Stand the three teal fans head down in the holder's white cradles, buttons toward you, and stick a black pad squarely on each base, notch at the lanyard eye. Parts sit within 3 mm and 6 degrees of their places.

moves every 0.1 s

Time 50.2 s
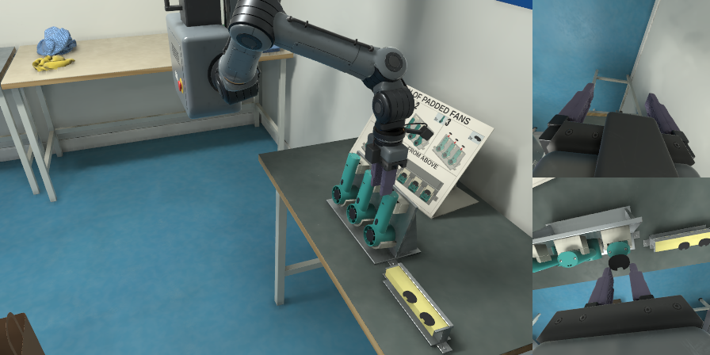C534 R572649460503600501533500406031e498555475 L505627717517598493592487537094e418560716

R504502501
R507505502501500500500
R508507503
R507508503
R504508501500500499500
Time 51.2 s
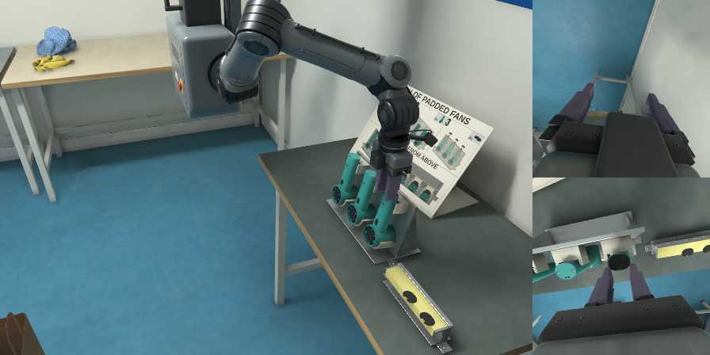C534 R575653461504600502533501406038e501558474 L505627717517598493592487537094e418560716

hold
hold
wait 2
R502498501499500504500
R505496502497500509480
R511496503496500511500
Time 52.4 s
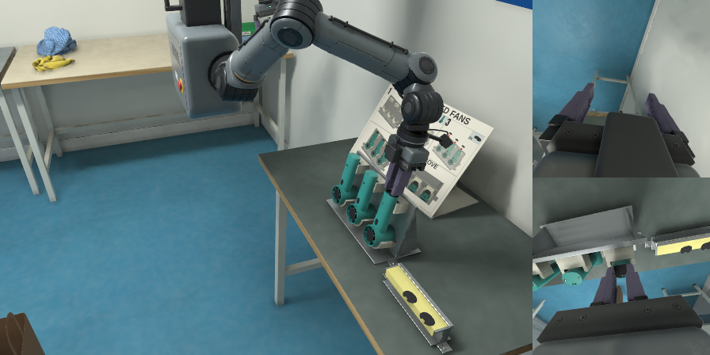C534 R580652462487599496533501406021e519557484 L505627717516598493592487537094e418560716

hold
hold
hold
hold
R500503500
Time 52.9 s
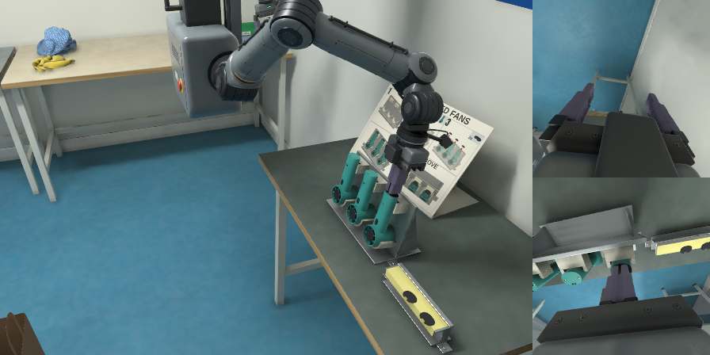C534 R580652462486599496533501406003e519557484 L505627717517598493592487537094e418560716

R499506500
R498507501
R497507501
R497508502500500500500
hold
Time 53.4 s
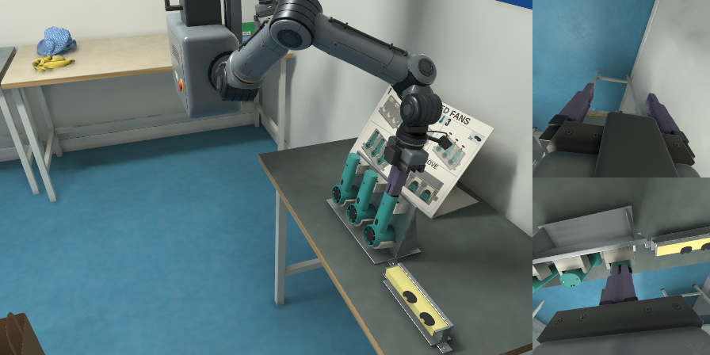C534 R580653462487599496533500406003e518557483 L505627717517598493592487537094e418560716

hold
hold
R496500501
R494492499500500501540
R493481491500500500540
R493475481501500499540e490495499
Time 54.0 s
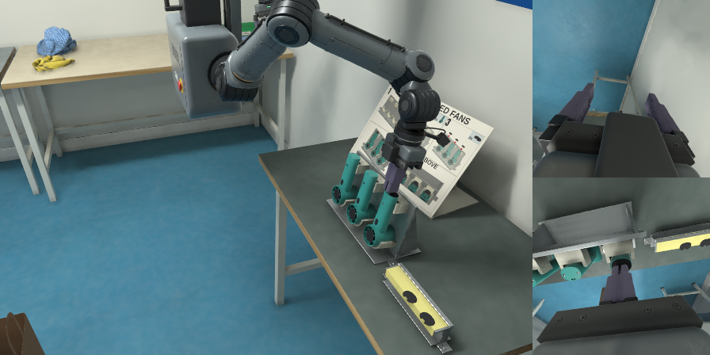C534 R578650461487599496533500406003e516555484 L505627718517598493592487537094e418560716

R490481467501500497540e486503489
R488492455502500494540
R490505451504500489533
R494517453505500485500
R497527458505500483500
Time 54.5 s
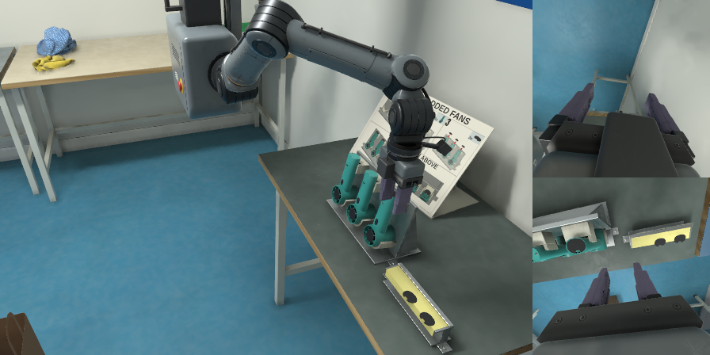C534 R573648438503600502533501406043e505561473 L505627717517598493592487537094e418560716

R499533462505500482500
R501536466505500482500
R502538467505501483500
R502539467504500485500
R502538469503500488500
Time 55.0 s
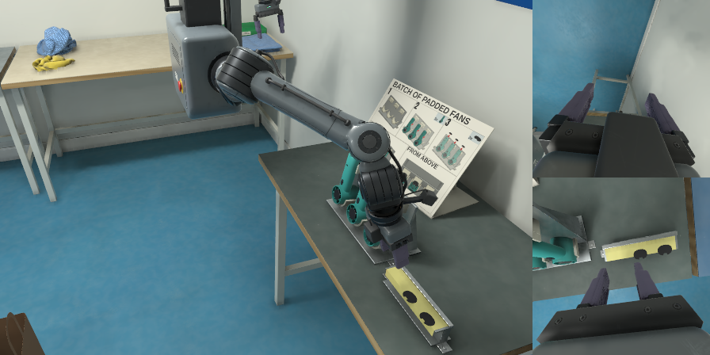C534 R574668418533593512533501406046e492580459 L505627717517598493592487537094e418560716

R501533472502500492500
R500527477
R500519484
R501512492
R501506497
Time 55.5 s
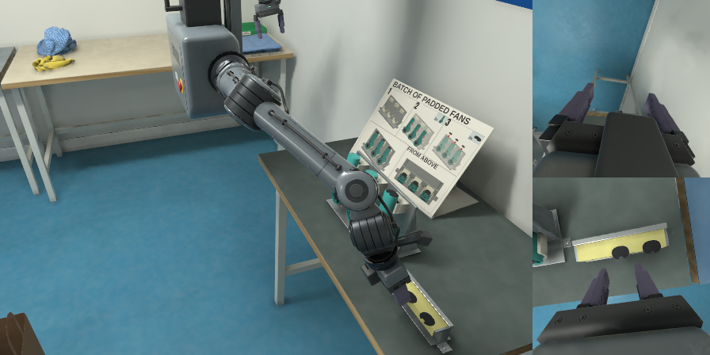C534 R574681408540591515534500406046e496592456 L505627717517598493592487537094e418560716

hold
R500500499
hold
hold
R501503501
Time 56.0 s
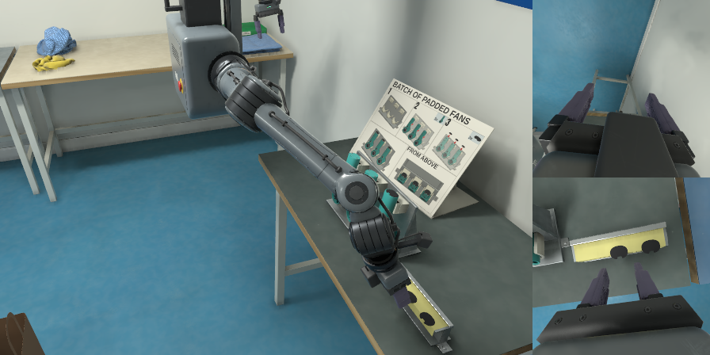C534 R574681407540591514533500406046e496592455 L505627717517598493592487537094e418560716

R503507501
R505512502
R507515502
R508514503500501500500
R508511503
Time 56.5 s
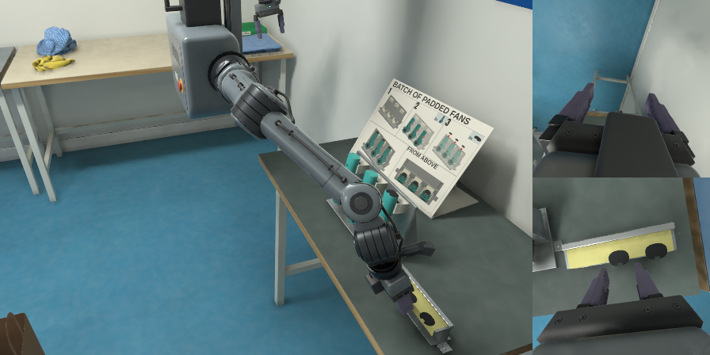C534 R578688409540591514533500405046e499596455 L505627717517598493592487537094e418560716

R507506502
R505502501
hold
R502500500
R502500500500500500482
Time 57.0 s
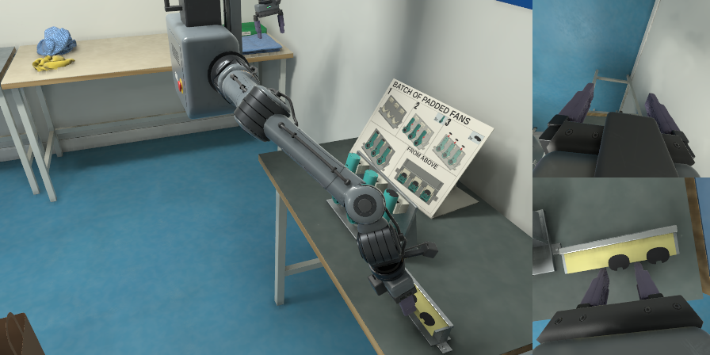C534 R579689409540591514533500405046e501598455 L505627717517598493592487537094e418560716

hold
hold
hold
hold
hold
hold
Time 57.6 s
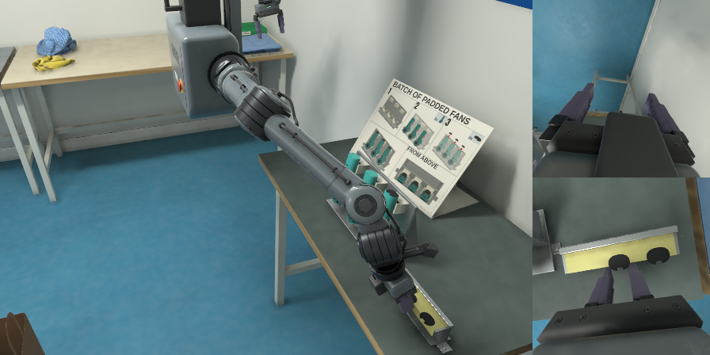C534 R579689409539591514533500406031e501598455 L505627717517598493592487537094e418560716

R502500500500500499496
hold
hold
R501496501
R499490503
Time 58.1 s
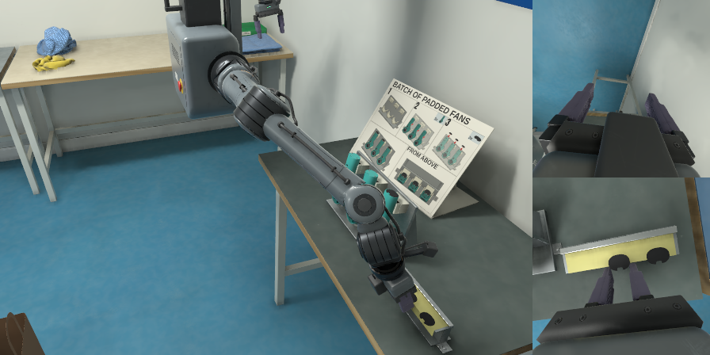C534 R579688409540591514533500406031e501598455 L505627717517598493592487537094e418560716

R497482508
R494477514
R490471523500500501500
R487467531500500502500
R484464536499500505500
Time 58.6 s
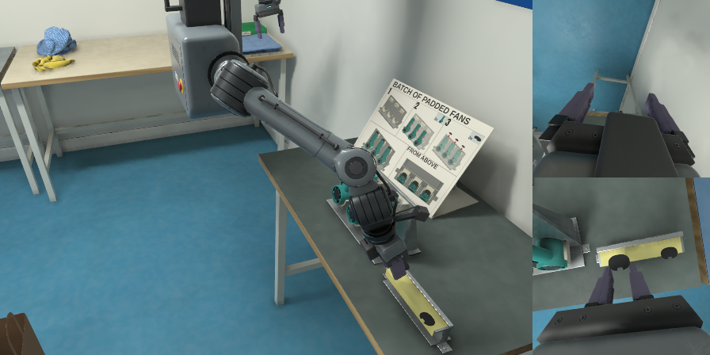C534 R574673421538591513532500405031e489585457 L505627717517598493592487537094e418560716

R481463539498500509500
R480464542497499511500e485465516
R480466544497499512500e489468517
R481469547497500513500e494469518
R483473551497500513500
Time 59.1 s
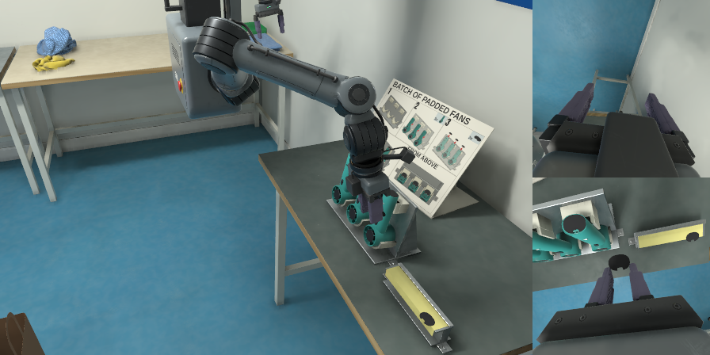C534 R563654445519598506533499405031e480566466 L505627717517598493592487537094e418560716

R489480554497500512500
R494486556498500512500e511489508
R499491554499500509500e513500500
R503496549499500506500e513503498
R505499540
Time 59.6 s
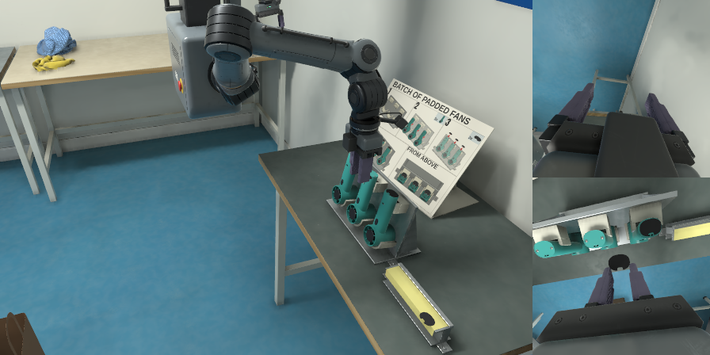C534 R561648474503600501533500406031e485560470 L505627717516598493592487537094e418560716

R507501532
R507502521 L500500500
R506502511
R503501505
hold
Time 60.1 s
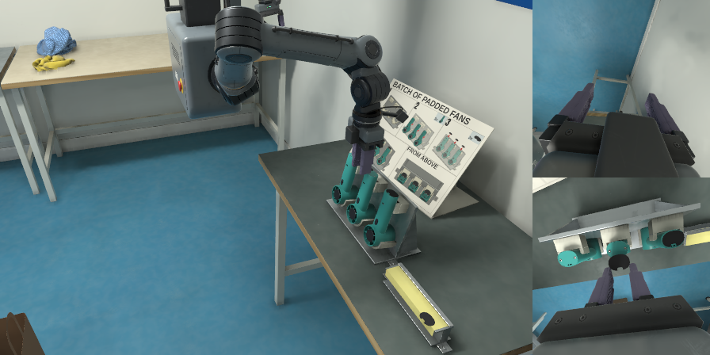C534 R563649482503600501533500405031e489561469 L505627717517598493592487537094e418560716

hold
hold
R502501500
R505502501
R508505503500499500500
R509507503
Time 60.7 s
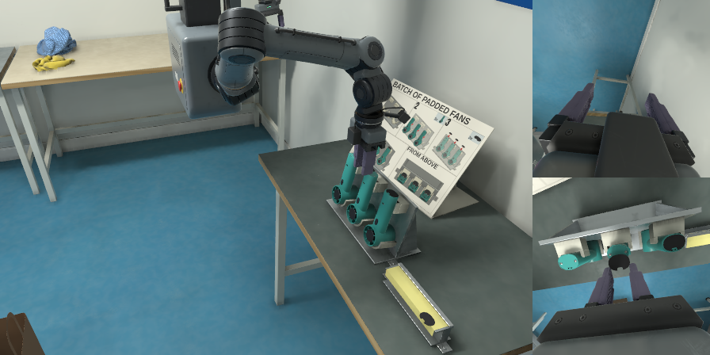C534 R565650482503600502533501406031e491562469 L505627717517598493592487537094e418560716

R507507502
R504507501
R501506501
R500504500500500500510
R500502500
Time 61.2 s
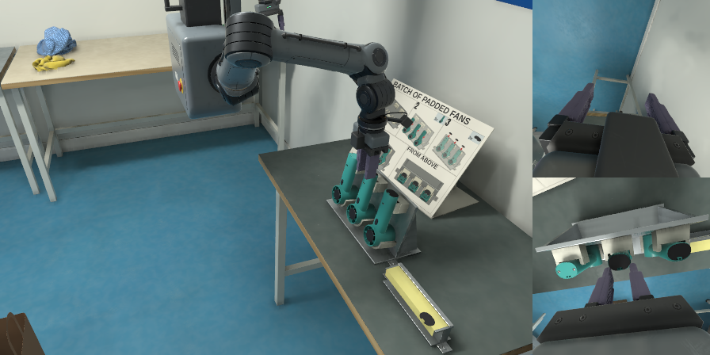C534 R567653483503600502534501406031e494563468 L505627717517598493592487537094e418560716

R500501500
hold
hold
hold
hold
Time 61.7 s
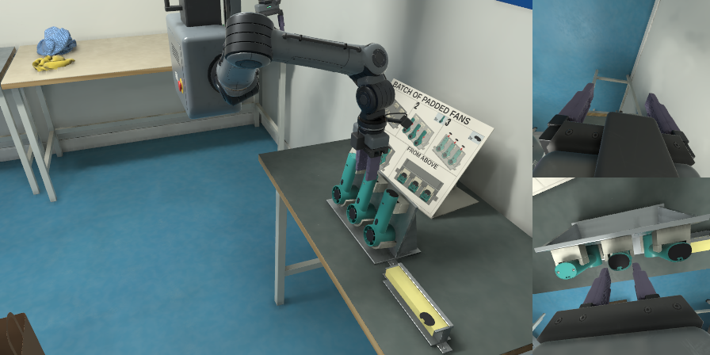C534 R567653483503600502534501406041e494563468 L505627717517598493592487537094e418560716

hold
hold
R503498500499500504500
R506495501497500508480
R510496504496501511500e537485522
R513499505496501511500e540482529
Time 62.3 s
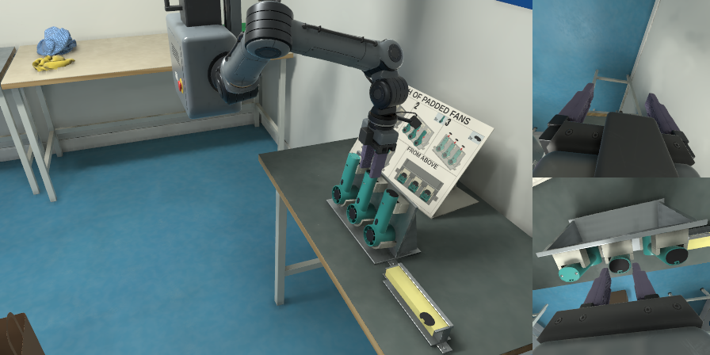C534 R571652484490599497533500406032e504560474 L505627717517598493592487537094e418560716

R509500504498500507500e526489520
Re507497507
R499500499
R499501499500500499486
hold
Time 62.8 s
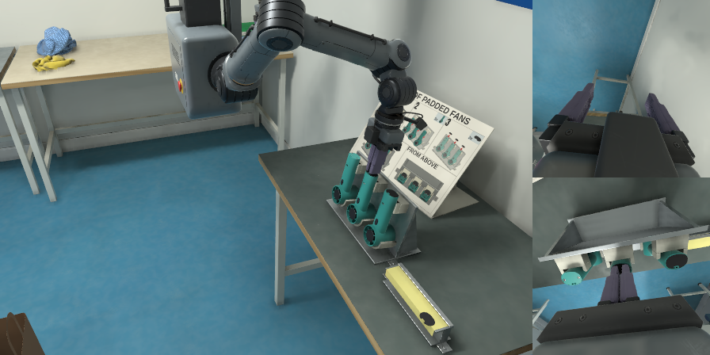C534 R572652485487599496533500406003e511557479 L505627717517598493592487537094e418560716

R500500500500500500500
hold
R500500500
R500503500
R499506500
R498507501
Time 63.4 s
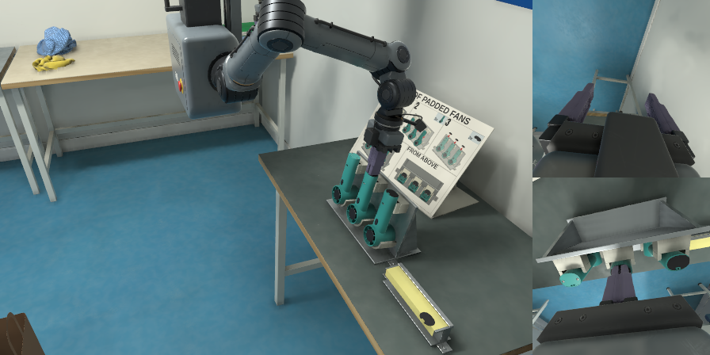C534 R572653485487599496533500406003e511558479 L505627717517598493592487537094e418560716

R497506502
R497507502
hold
hold
R497499500
R496491498500500501540
